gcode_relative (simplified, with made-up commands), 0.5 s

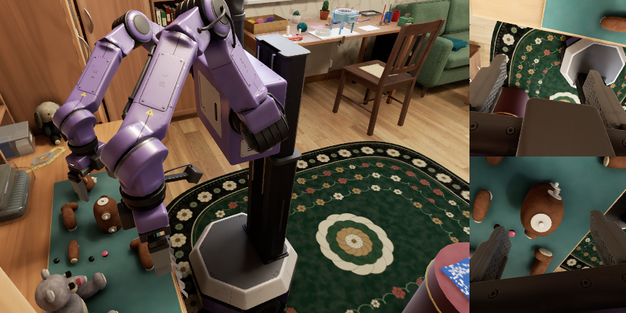R 496 79 163, 0 0 -100, -77 -64 0, 94. L 389 436 276, 0 0 -100, 0 -100 0, 94. Base. Camera 398 822 757, -31 -73 -61, -92 40 0

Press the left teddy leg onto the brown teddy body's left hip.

T1 G91 G1 X0.8 Y3.3 Z-14.9 A0.0 B0.1 C-26.9 S94.0
